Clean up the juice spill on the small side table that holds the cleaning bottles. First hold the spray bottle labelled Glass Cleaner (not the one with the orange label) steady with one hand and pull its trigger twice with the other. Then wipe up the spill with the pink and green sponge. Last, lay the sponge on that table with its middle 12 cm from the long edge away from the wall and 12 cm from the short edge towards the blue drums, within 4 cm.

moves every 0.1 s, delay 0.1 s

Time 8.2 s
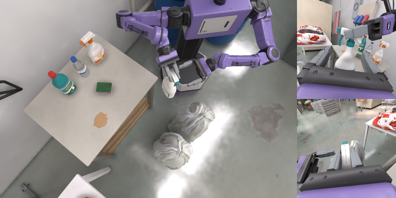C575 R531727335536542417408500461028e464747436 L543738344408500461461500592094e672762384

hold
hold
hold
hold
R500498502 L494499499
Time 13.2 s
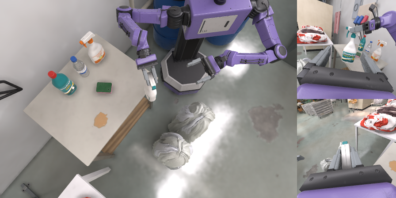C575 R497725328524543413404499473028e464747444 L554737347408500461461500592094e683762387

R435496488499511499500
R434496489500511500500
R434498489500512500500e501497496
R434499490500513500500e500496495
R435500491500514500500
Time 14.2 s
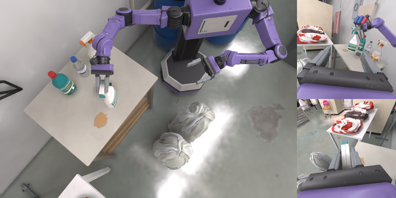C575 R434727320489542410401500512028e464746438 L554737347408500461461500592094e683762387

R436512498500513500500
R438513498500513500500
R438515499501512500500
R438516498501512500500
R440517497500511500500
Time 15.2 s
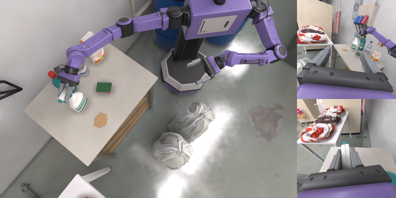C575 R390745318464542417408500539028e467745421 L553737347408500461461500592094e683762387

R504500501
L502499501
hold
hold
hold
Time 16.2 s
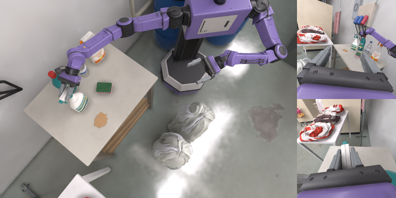C575 R390745318464542417408500539028e467745422 L554737347408500461461500592094e683762387

R501500500500500500532
hold
hold
hold
R500500502
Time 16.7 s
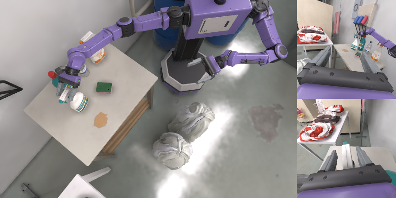C575 R390745318464542417408500539060e467745422 L554737347408500461461500592094e683762387

R504495509
R509490519500501500500
R518483529501503499500
R527480533501506498503e495500546
R537480527502512496500e497496543
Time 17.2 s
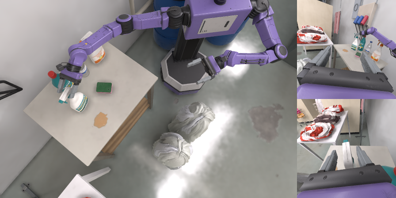C575 R396740326462543418410500543063e465746434 L554737347408500461461500592094e683762387

R545483519504517495517
R550490512504520494500
R549499510504521493513
R546508510504522493500
R543516510504522493500
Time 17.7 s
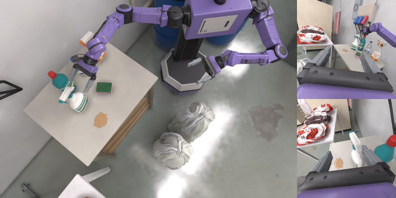C575 R416737333445551434426505567093e465744443 L554737347408500461461500592094e683762387

R540524510505522493500
R538531510505522493500
R534537511505523493500
R530542512505523493500
R524546513505522493500
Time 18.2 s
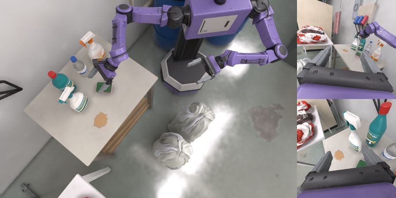C575 R431749337433560456449506586093e464743440 L554737347408500461461500592094e683762387

R519549514505522493500
R513551516505522493500
R508552517505522493500
R501551519505522493500
R495549520504522494500
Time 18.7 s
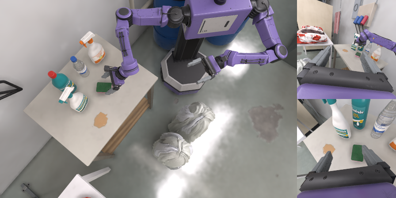C575 R437771344430569484481504598093e465744434 L554737347408500461461500592094e683762387

R492541518504518495500
R493531514503514496500
R496517508502508497500
hold
R500502501
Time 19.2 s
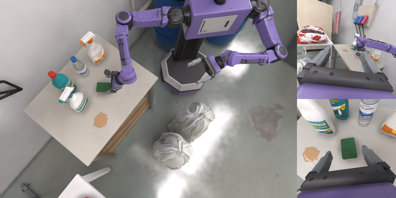C575 R435786350433574503504500600093e465746432 L554737347408500461461500592094e683762387

hold
R500500500
hold
hold
hold
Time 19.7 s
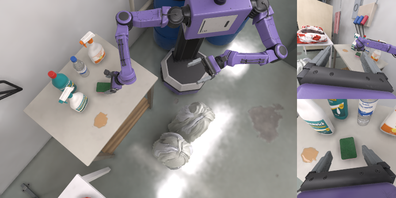C575 R435786350433574503504500600093e465746432 L554737347408500461461500592094e683762387

R500500500
hold
hold
R495507500
R490516501
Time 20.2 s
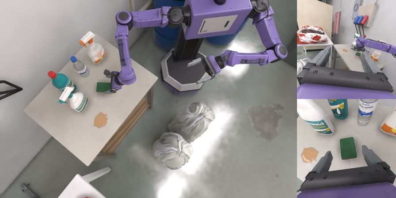C575 R434786350433574503504500600093e465746432 L554737347408500461461500592094e683762387

R484527502
R480533502e501499500
R481531502
R484525502
R490517501
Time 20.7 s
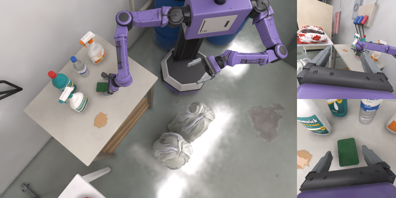C575 R427799350433574503504500600093e465746432 L554737347408500461461500592094e683762387

R494511501
hold
R499502500
R500500500500501500500
R500499500500501500460
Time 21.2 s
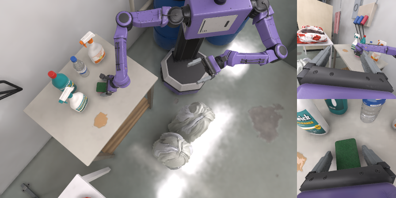C575 R425802351433574503504500600093e465746432 L554737347408500461461500592094e683762387

R500499500500500500460
R500499500500500500462
R500500500
hold
hold
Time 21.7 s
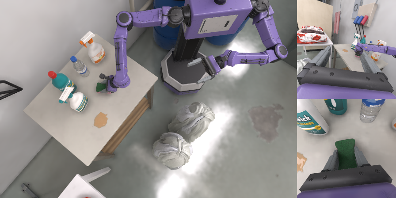C575 R425802351433574503505500600048e465746431 L554737347408500461461500592094e683762387

hold
hold
R501492498500499500500
R504484493500497500500
R513481476500492500500
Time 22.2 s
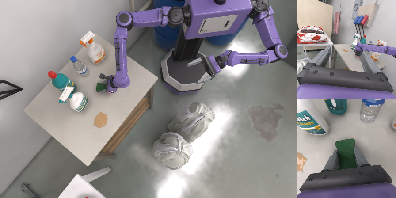C575 R425799350433574503504500600048e465746431 L554737347408500461461500592094e683762387

R524485459500486500500
R532488445500481500500
R533491441500479500500
R527496444499478500500
R518501449499477500500
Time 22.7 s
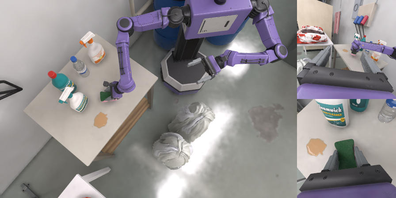C575 R437794328435575485477499597048e467750420 L554737347408500461461500592094e683762387

R507509456499477500500
R499515461500478500500e506509488
R492521470500485500500e505510489
R488522478499492500500e506512488
R482516485499497500500e505508490
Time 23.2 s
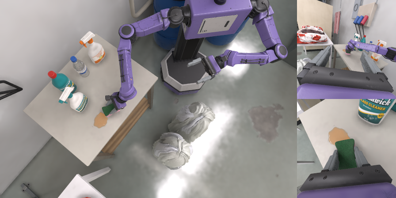C575 R437801312441575469452499588048e470753413 L554737347408500461461500592094e683762387

R475509490
R469503493
R466503493
R466504492
R468503490
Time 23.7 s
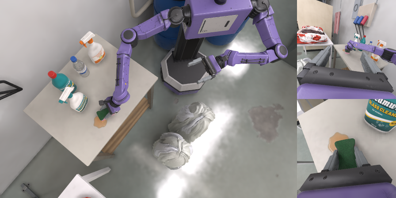C575 R426802308442575468451500587048e472755408 L554737347408500461461500592094e683762387

R472502486
R478502481
R486503475
R495502471
R503502470
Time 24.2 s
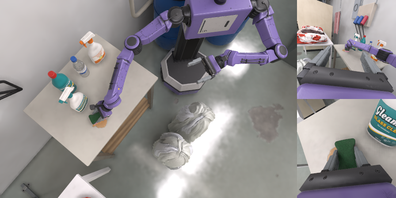C575 R417802300442575468451500587048e481757394 L554737347408500461461500592094e683762387

R509502472
R516502480
R522501488
R521502502
R517502513
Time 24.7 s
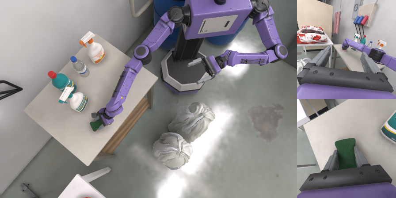C575 R423802291441574467451500587048e488757387 L554737347408500461461500592094e683762387

R509502524
R501503529
R493502532
R487503531
R481503523
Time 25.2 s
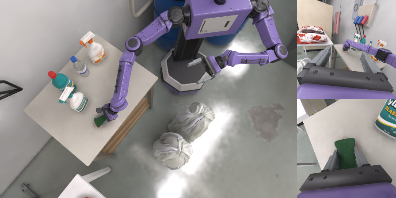C575 R425802302441574467451500587048e475756402 L555737347408500461461500592094e683762387

R477503512
R480502497 L500500499
R486502487
R495502482e518508476
R502502484e515506481
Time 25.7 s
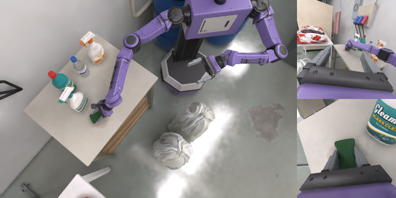C575 R418802302442574467451500587048e478757398 L554737347408500461461500592094e683762387

R503503490
R502502495 L499500500
L499500500
hold
hold
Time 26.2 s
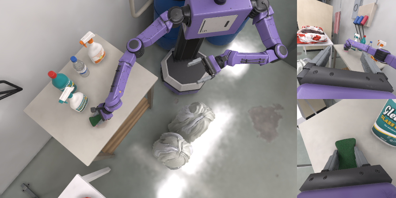C575 R419802299441574468451500587048e480757395 L554737347408500461461500592094e683762387

R503495502
R509487504
R521479510500502500500
R532476517500504500500
R545478524500507500500 L501499501
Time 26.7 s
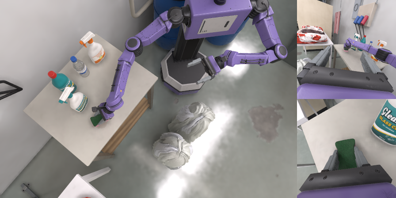C575 R424798300441574468452500588048e476755401 L554737347408500461461500592094e683762387

R552482528500508500500
R555486530500509499500 L501500500
R555488532500510499500
R553491538501511499500
R549494543501511500500
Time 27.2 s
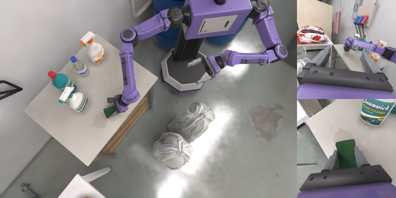C575 R449790314437574476464501593048e470751411 L554737347408500461461500592094e683762387

R543499550501511500500
R536503555501511500500
R527508560501511499500
R521511563501511499500
R516513565501511499500
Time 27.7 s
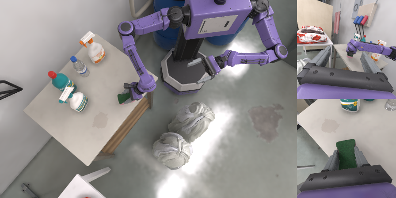C575 R464791338434574485479501598048e466749422 L554737347408500461461500592094e683762387

R514515564501510500500e494492537
R512519558501509500500e496490534
R510522549501507500500
R507520534
R504516520
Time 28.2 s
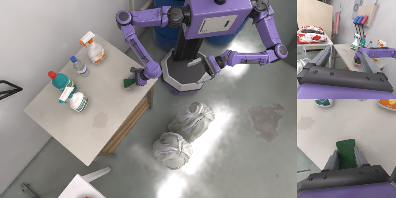C575 R470799361433574493490501600048e464746436 L554737347408500461461500592094e683762387

R502510509501501499500
hold
hold
hold
R500501500500500500540
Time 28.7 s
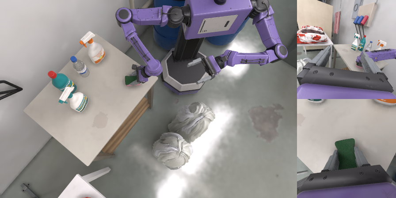C575 R471801363433574494491500600048e464745437 L554737347408500461461500592094e683762387

hold
hold
hold
hold
hold
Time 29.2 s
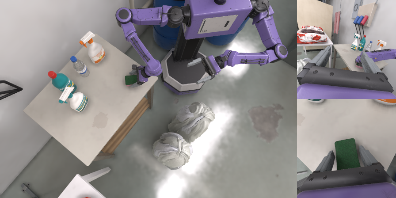C575 R470802363433574494491500600088e464745437 L554737347408500461461500592094e683762387

R501498500
R504492501
R508484501500500500503
R512474501
R516467502
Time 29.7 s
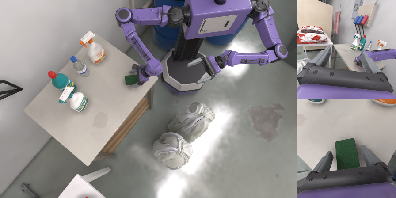C575 R472798363433574494491500600091e464745437 L554737347408500461461500592094e683762387

R519463502
R519463502500500500503
R516469501
R512476501
R507486501
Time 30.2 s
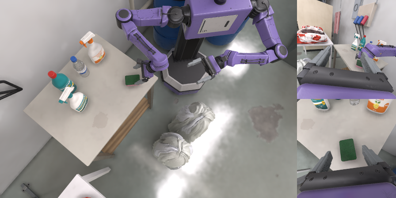C575 R480782364434574493490500600094e465744433 L554737347408500461461500592094e683762387

hold
R501499500
hold
hold
hold
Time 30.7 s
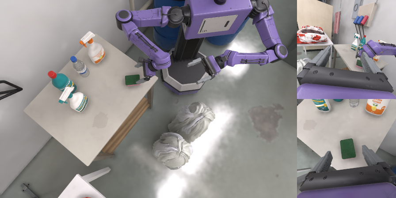C575 R481781364433574494491500600094e465744433 L554737347408500461461500592094e683762387

hold
hold
hold
hold
hold
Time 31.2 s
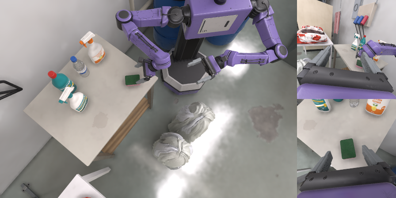C575 R481781364433574494491500600094e465744432 L554737347408500461461500592094e683762387

hold
hold
hold
hold
hold
